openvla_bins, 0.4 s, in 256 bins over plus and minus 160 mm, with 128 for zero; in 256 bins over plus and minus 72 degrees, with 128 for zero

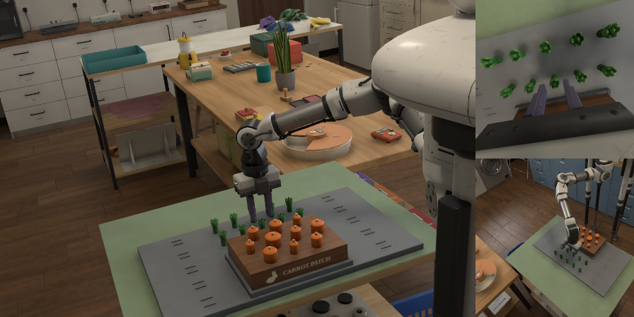R 61 144 1442, 12 91 40, 93 -24 27, 33. Base. Camera 784, -12 -91 -39

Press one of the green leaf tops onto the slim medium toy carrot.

131 149 137 128 128 128 77 128 128 128
